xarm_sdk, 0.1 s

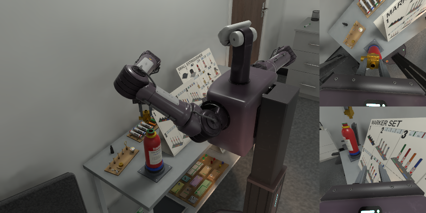R 383 -207 161, 47 81 -34, 87 -50 0, 34. L 444 128 328, 0 0 -100, -71 -71 0, 32. Base. Camera -350 925 1084, 56 -63 -54, -77 -63 -7
right.set_servo_cartesian([382.7, -206.8, 161.1, -179.6, -69.9, 59.6])
right.set_gripper_position(265)
left.set_servo_cartesian([444.1, 127.7, 327.8, -180.0, 0.3, -44.9])
left.set_gripper_position(244)
base.move(0.0, 0.0, 0.0)

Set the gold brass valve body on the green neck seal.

right.set_servo_cartesian([382.1, -198.4, 165.4, -179.6, -69.8, 59.7])
right.set_gripper_position(574)
left.set_servo_cartesian([443.6, 130.9, 329.3, -180.0, 0.3, -43.4])
left.set_gripper_position(4)
base.move(-0.1, 0.2, 0.0)
